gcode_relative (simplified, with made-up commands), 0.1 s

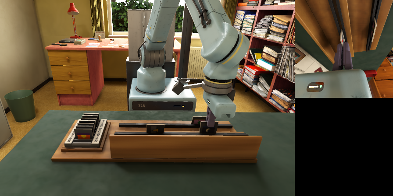R 561 140 89, -1 0 -100, -100 0 1, 2. Base. Camera 995 -36 355, -91 2 -42, 1 100 2

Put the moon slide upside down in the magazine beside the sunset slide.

G91 G1 X0.0 Y0.0 Z3.0 A0.0 B0.0 C0.0 S0.0
